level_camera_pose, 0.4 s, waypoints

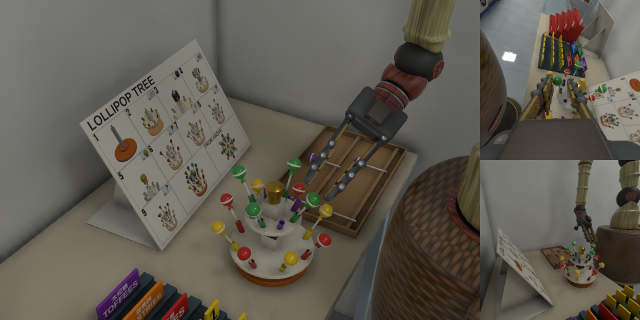R 145 581 728, -63 57 -53, -78 -41 47, 32. Base. Camera 788, 0 59 81, 100 0 0
R536645432437557447422459547032 B500500500

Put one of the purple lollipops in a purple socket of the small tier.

R541641440439539431432430521032
